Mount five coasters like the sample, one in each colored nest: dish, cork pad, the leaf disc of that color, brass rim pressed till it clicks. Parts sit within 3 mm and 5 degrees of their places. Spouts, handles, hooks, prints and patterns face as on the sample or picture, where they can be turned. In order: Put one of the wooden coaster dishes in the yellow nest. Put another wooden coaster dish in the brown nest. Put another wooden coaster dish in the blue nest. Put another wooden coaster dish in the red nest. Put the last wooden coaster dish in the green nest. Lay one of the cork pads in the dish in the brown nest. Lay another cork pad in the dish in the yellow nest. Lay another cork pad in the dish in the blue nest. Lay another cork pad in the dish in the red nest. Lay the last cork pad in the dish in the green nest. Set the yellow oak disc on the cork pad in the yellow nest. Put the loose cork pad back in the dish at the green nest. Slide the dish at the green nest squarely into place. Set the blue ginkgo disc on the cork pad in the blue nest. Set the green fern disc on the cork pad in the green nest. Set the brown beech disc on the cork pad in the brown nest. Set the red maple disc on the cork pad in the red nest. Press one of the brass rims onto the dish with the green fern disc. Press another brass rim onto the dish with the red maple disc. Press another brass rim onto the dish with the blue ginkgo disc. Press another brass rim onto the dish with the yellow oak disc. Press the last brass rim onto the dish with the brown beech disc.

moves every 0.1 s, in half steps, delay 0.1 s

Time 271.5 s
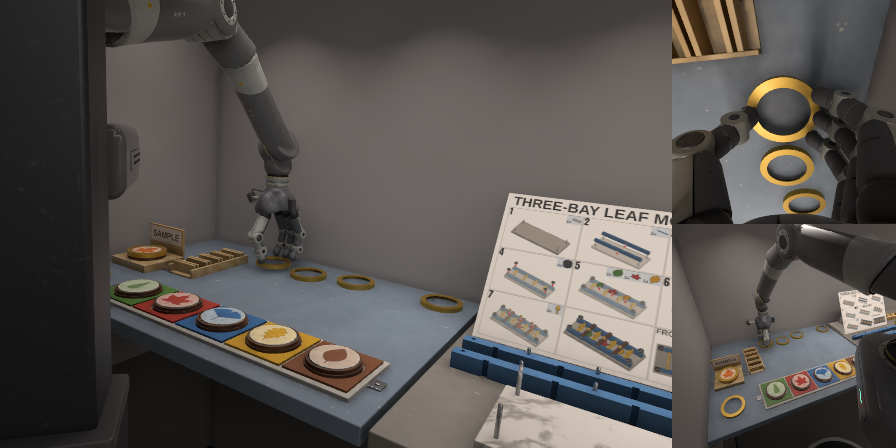C510 R466575554500600500563500578064t500458676i530539678m500545678r470540678e437442482

R464446457497500501500
R444476433495500504500
R428492420495500504500
R424498413495500504500
R420500408495500504500
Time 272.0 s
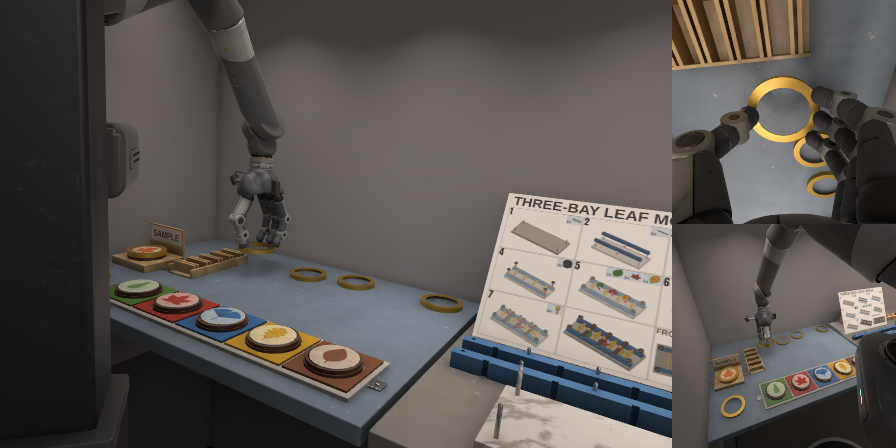C510 R452565538498600498563503577064t500458676i530539678m500545678r470540678e430423475

R420500408495500504500
R422498409492500504500
R422498409
R421500410495500504500
R422500409494500506500
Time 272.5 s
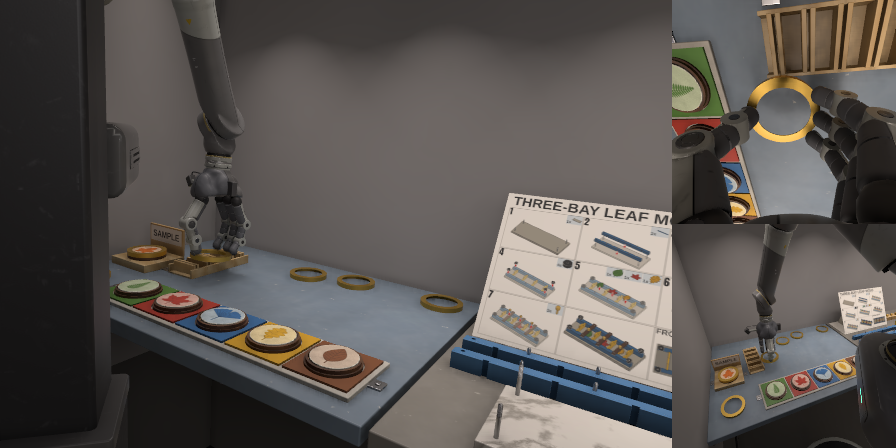C510 R430565513495600494563507577064t500458676i530539678m500545678r470540678e420410467

R423500410494500506500
R425500414495500504500
R435508425493500503500
R446518440
R469528464
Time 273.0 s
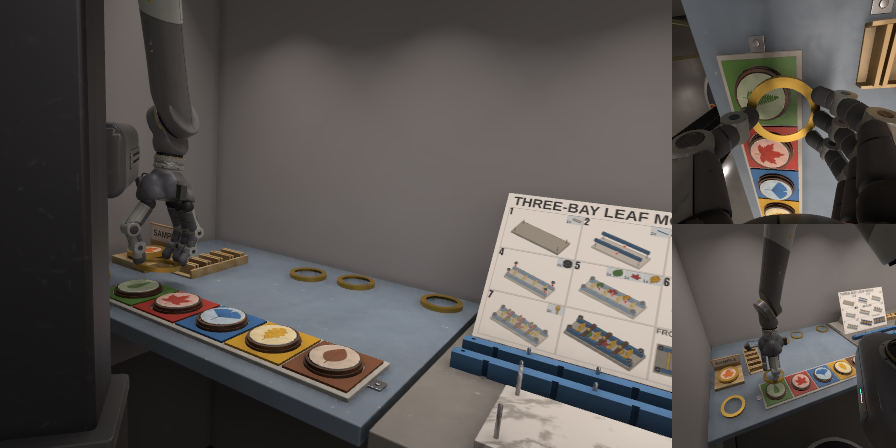C510 R410567490492599490563513577064t500458676i530539678m500545678r470540678e413405463

R490528486499500502500
R498518496
hold
hold
hold
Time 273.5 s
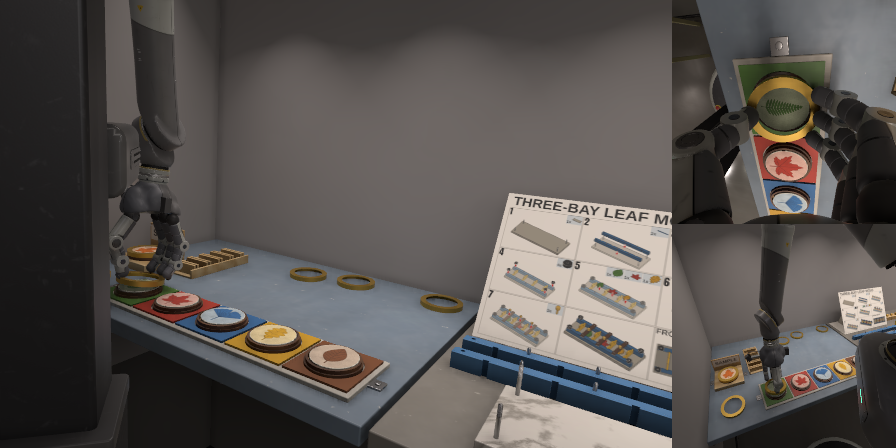C510 R407571487491599489563514577064t500458676i530539678m500545678r470540678e413408466

hold
R500504500501500498500
R498506499
R498508496
R494506494503500499500
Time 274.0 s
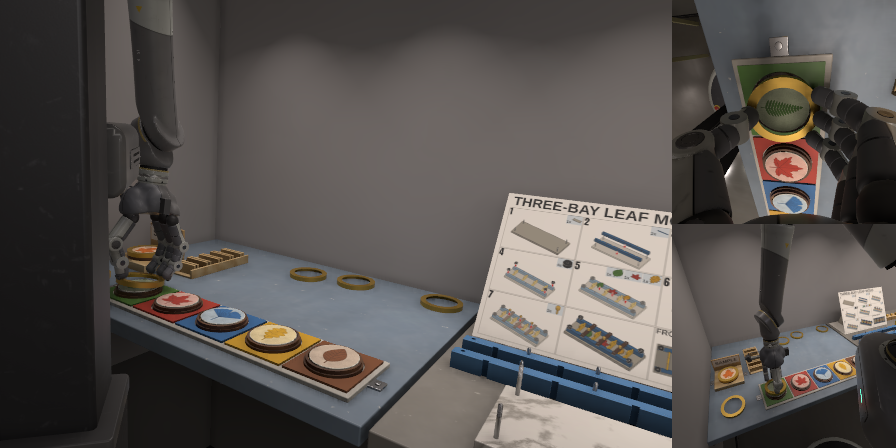C510 R407572486492599490563513577064t500458676i530539678m500545678r470540678e413409466

R494504491505500496500
R492506490512500489500
R491510492517500485500
R496510495513500492500
R499506497504500498500
